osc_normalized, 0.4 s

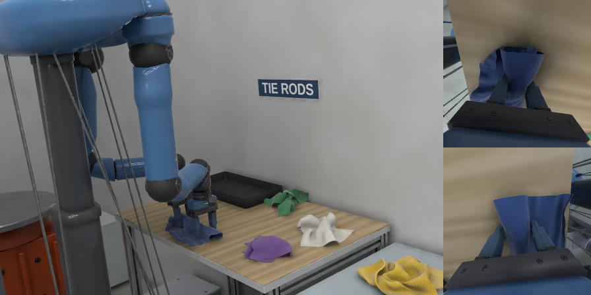R 310 -41 878, 0 0 -100, -100 2 0, 57. L 314 92 877, 0 -10 -99, 100 -3 0, 38. Base. Camera -632 -1452 1544, 58 78 -22, 79 -61 -9

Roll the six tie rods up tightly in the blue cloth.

[-0.001, -0.001, -0.022, 0.000, 0.000, 0.000, -0.11, 0.000, 0.000, 0.000, 0.000, 0.000, 0.000, 0.32, 0.000, 0.000, 0.000]
